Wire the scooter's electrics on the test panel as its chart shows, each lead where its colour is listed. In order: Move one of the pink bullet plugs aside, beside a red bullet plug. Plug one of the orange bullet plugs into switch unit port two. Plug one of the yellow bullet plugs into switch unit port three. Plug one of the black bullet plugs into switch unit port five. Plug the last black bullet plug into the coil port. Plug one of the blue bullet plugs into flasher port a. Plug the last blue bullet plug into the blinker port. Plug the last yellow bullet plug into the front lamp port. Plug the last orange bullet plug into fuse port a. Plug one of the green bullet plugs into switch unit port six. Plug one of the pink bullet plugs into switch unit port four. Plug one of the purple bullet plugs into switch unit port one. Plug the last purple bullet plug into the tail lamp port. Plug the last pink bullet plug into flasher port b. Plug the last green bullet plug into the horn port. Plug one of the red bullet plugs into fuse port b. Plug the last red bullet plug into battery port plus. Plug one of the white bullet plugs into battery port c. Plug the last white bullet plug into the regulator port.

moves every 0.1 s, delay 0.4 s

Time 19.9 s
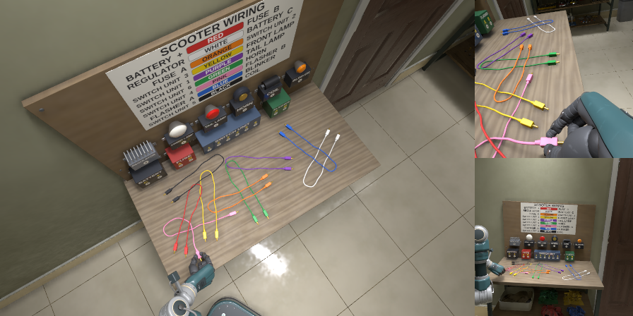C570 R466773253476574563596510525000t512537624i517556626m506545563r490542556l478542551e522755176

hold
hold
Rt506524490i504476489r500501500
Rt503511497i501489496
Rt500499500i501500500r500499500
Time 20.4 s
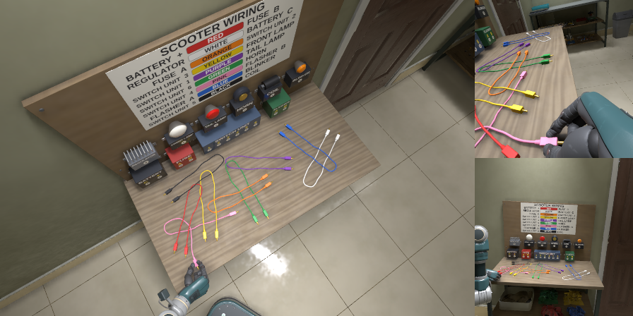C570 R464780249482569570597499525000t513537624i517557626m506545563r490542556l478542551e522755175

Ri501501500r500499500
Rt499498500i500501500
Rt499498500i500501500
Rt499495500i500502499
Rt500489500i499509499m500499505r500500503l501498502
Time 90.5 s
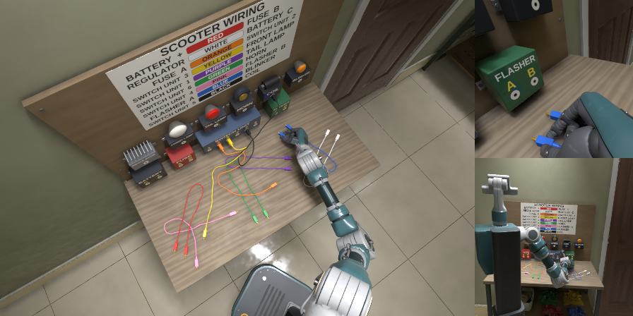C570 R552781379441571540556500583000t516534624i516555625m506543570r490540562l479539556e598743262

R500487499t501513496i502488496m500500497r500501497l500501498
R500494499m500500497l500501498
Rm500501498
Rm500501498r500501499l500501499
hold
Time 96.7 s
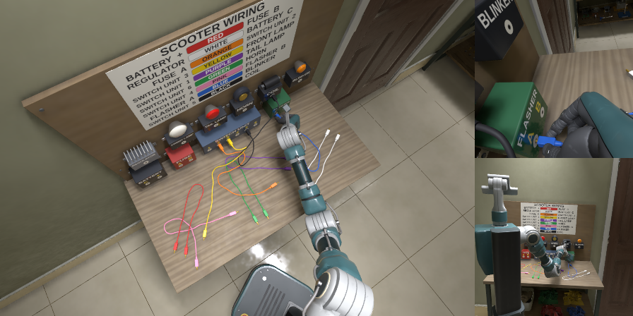C570 R546770395454570555587525542000t515536624i517556626m507545563r490543556l478542550e572744279

R494500503
R494499502
Rt506518493i504478491
R497499501500500500500t502506498i501492497
R500499499t500499500i501500500
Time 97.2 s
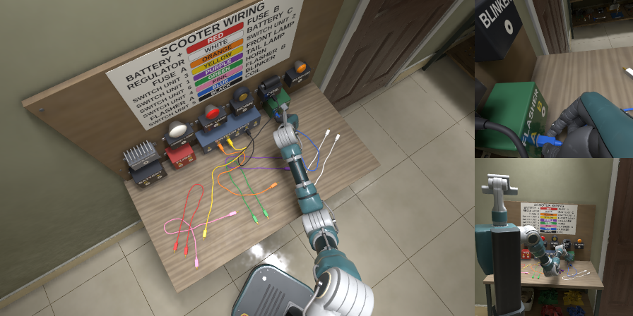C570 R545770395456570556589525538000t515536624i516557626m507545563r490543556l478542550e569744280

R501499499t500499500i500501500
Rt501498500i501501500
Rt501498500i500501500
R501498497t501494500i500506499m500500502r500499501l500499501
R506492487t500489500i499512498r500499502l501497503
R514486475t500488500i499513498m500499507r500498506l500498504
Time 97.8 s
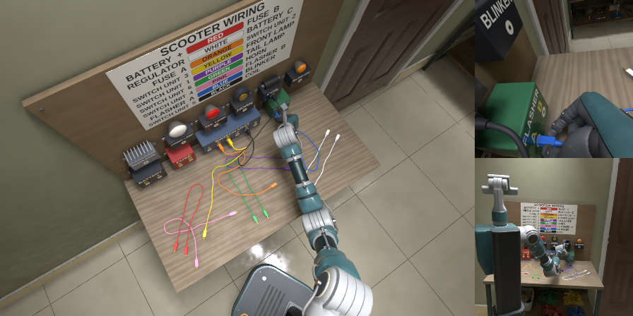C570 R545770396456570556589525538003t514535624i516560627m507545563r490543556l478542550e570744280

R523484461t500492501i499508500m500499504r500499504l501498506
R530487451m500500506r500497504e530512462
R533492445501498499500t500499500m500500506r500498504l501500503e537510454
R534495444502494497500i500499500l501500502
R535497445503489495500
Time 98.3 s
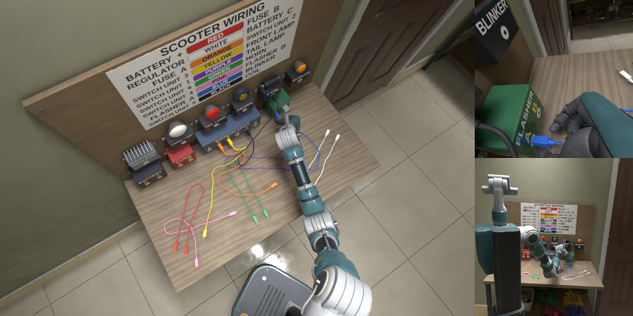C570 R550766387456570556589525538021t515522624i515573625m507544568r490541560l478540555e575747273

R535498449504485494500r500501501l500500502e548492442
R531498466505483494500r500501501e547484456
R523497489506483494500r500501501e541480479
R503497521506483495500r500501501
R483499545506483495500
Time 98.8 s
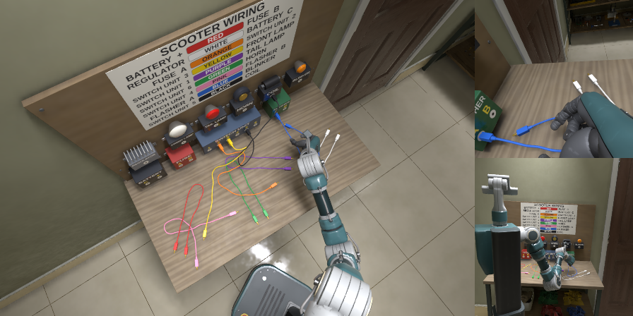C570 R568763360453570553584519550022t515521624i515573625m507544574r490539564l479539559e596749246

R470501557506483496500
R470505555506484496500
R479511539505489497500e496489538
R488517520503494498500
R495514506
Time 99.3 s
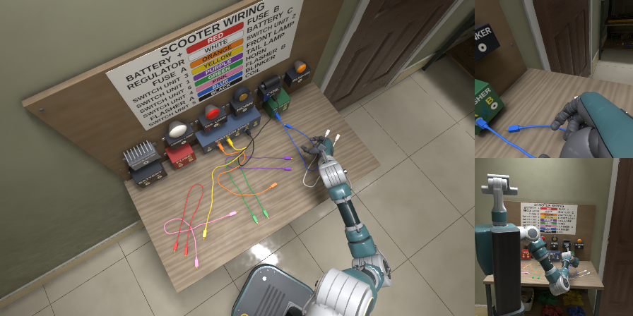C570 R567763371444570544566506575022t515521624i515573625m507544574r490540566l478539560e607741253

hold
hold
hold
hold
hold
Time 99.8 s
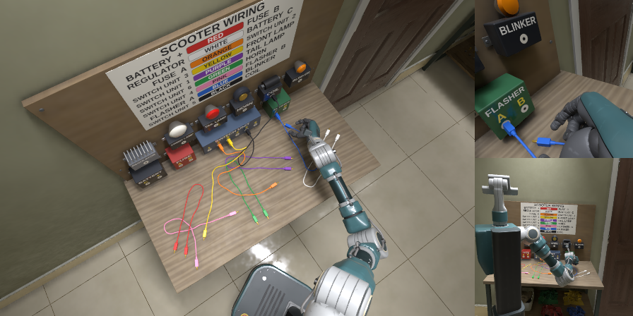C570 R561769382441570541557500582022t515521624i515573625m507544574r490540566l478539560e605739263

R499500499
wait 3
R496513512500494500500t500504500i500495500
R494526523500489500500
R497527522500490500500t500504500i500495500
R500519512501495499500t500504500i500495500
R500512503501498499500i500495500
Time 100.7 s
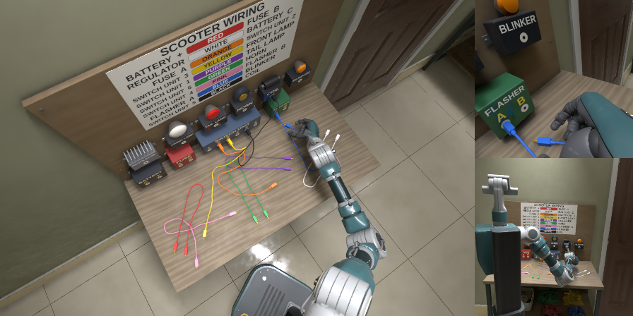C570 R560771383440570539555500583021t515522624i515572625m507544574r490540566l478539560e605738265

R499508500t500503500i500495500
R499504499t500504500i500495500
Ri501495500
Rt500504500i501494500
Rt499504500i500494500
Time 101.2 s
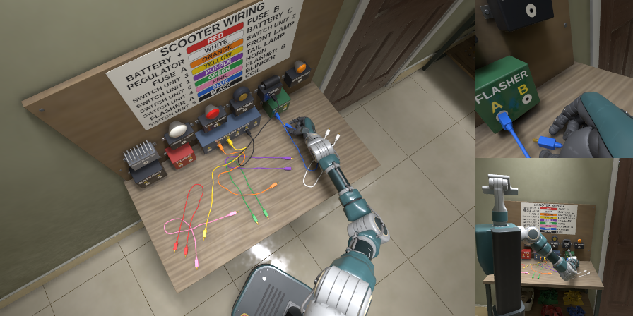C570 R560781390437570534547500588011t515527624i515564626m507544574r490540566l478539560e605733274

R500500499t499504500i500494500
Rt499504500i501494500
Rt499505499i501493498
Rt501515495i503484493m500500497r500500498l501500498
Rt502525490i505476488r500500497
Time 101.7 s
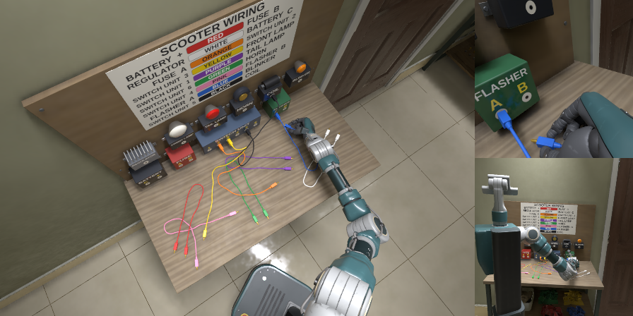C570 R559781390437570534547500588003t516532625i516556626m507544574r490540566l478539560e604733274

Rt502528488i505475487m500500497l501500497
R500497499t500520493i503483492m500500497r500500497
R500492499t500511497i502490496m500500497r500500497l501500497
R499485499i502489495m500500497
R499481499m500500497r500500497l500500498
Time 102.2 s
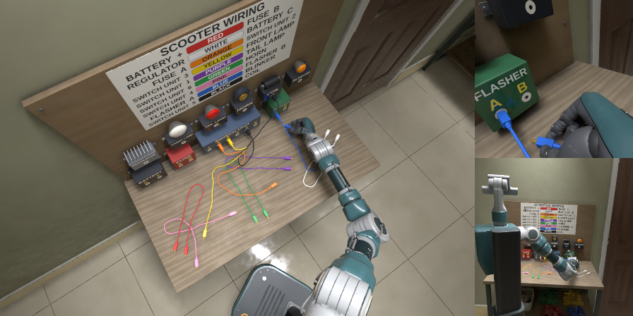C570 R560781390437570534547500588000t517533624i516554625m507544571r490540563l479539557e604733274

R499486499t501511496m500500497l500500498
hold
Rt501512496i502489496m500500497r500501498l500501498
hold
R500498497e504494502
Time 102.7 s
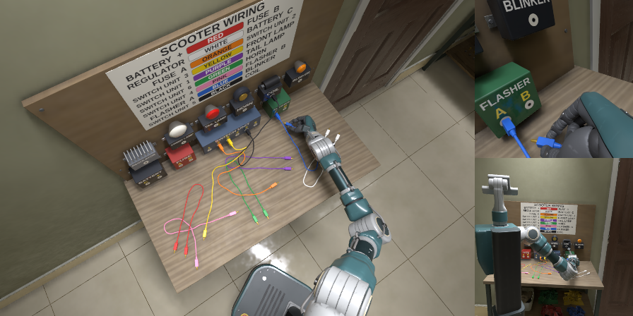C570 R560775390437570534547500588001t516533624i516555625m507544566r490540559l479539554e606732273

R505491490m500501498r500501499l500501499e511493495
R510482481e518494486
R517473470e525493475
R521467463t502513496i502487495r499501499l500501499
R523463460498504501500t502516495i503485494
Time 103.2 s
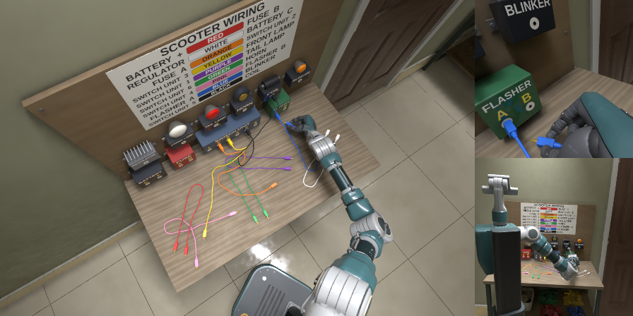C570 R561773388437570534547500588002t516533624i516555625m507545563r490541557l478541552e608731273

R522462464496509503500t502518494i503482493r499501499
R519462485494513504500t502521492i503480491
R517464509493516504500t503523491i503477489r500501500
R515466531493517505500t504525490i505475488e492492536
R514469542494518506500e489488546
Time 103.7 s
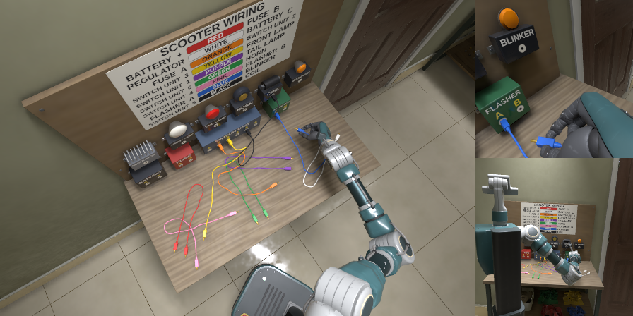C570 R571758372438570536553502585001t516534624i517555625m507545562r490542556l478542551e619729256

R507473548494518506500t503522492i503478490
R498478550494518506500t503524491i504477489
R487487551495517506500t503525490i505475488
R480495549496516505500
R481501538497511503500e474479540
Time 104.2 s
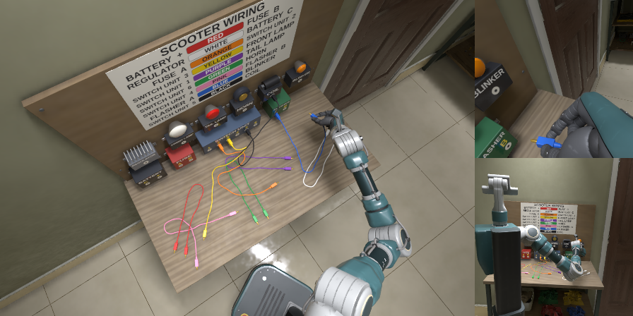C570 R579742387444569546574517565001t516534624i516555625m507545562r490543556l478542551e615725272

R486502525499505501500
R493502510
R498500502
R500500498t503518493i504482492
Rt502510497i502489496r500500499
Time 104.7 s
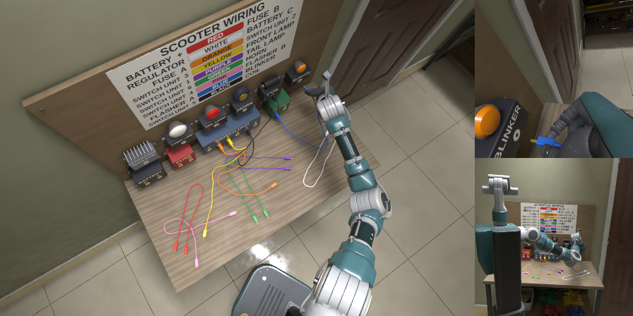C570 R571739410450568553585526546001t516534624i516555625m507545562r490543556l478542551e602716294

hold
Rt503510497i496487495
Ri500488495
R500499497
hold
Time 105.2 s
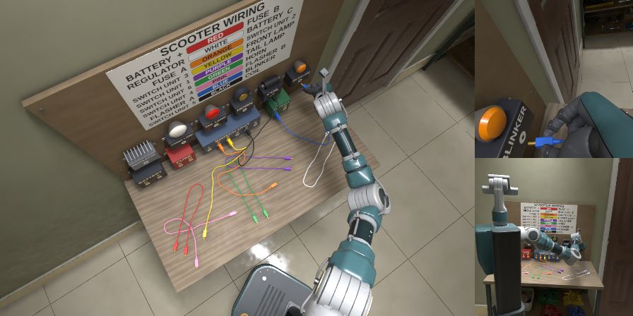C570 R571739410450568553585526546002t516533624i517555626m507545562r490543555l478542551e601715294

hold
hold
hold
R499500503500497500500
R498500508500495500500
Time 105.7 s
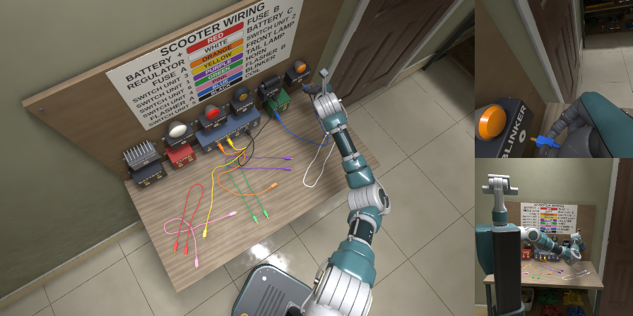C570 R571739409450568553585526546002t518533624i516555625m507545562r490543555l478542551e601716294

R498500508500495500500
R499499505500496500500
hold
hold
Rt500511496i502489496
hold
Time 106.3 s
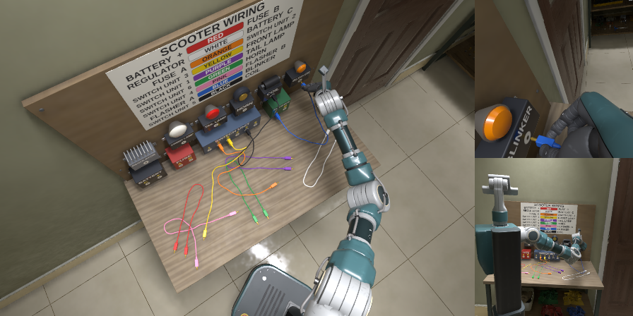C570 R570740413447569550582526551002t518533624i516555625m507545562r490543555l478542551e600714296

hold
hold
hold
hold
R500499499
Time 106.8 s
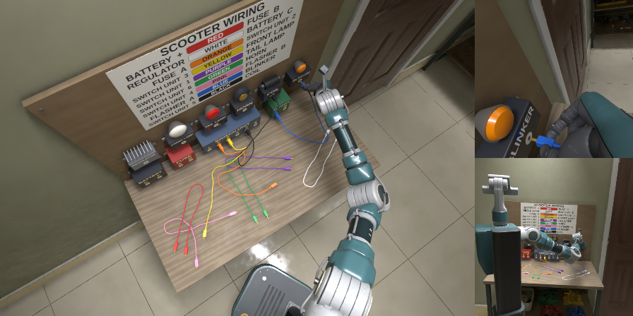C570 R570740413446569549581526552002t517533624i516555625m507545562r490543555l478542551e600714296

R499499500501499500500
R498499502
R497499503500499500500
R498498503
hold
R499499499t500514496i502486495
Rt501517495i503483493
Rt502520493i504479491
